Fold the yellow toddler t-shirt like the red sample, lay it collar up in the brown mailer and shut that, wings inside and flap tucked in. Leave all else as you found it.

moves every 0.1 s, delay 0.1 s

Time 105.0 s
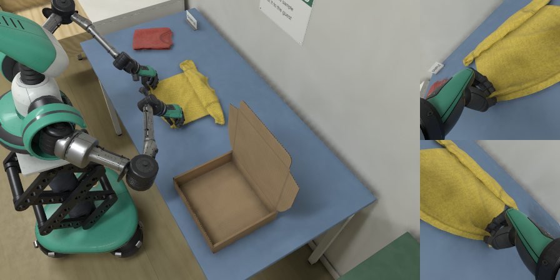C552 R470791503501600501587498549003t514536625i521554626m504553625r487552622l472552610e451739405 L440791560501600501412502452008t515467625i521444625m504446626r487448622l472449610e353708592

Rt501505498i500495498 L500505501t501498499i500505500m500506499
Rt501511497i500494498m500498499 Li500506499
R500504500t501516495i499493497m500498498 Li500506499
Rt501517495i499492497 L499504500t501495499i500502499m500501499
Lt501491498i499503499m500502499
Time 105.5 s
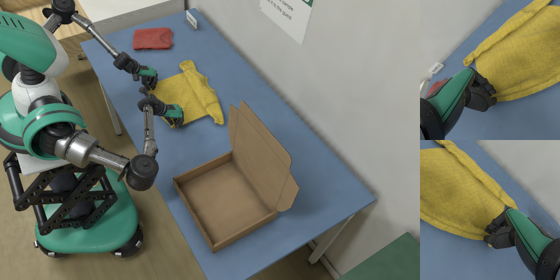C552 R470791503501600501587498549000t515537625i521552626m504551626r487547622l472549610e451739405 L440791560502600501412502452002t515468625i522450626m504452626r487453622l472451610e353708592

R501504499 Lt501486497i499505498m500503499
Lt502486496m500504498
L499505501t502486496i500504498
Lt502486496m501505498
Li499505498
R501505500
hold
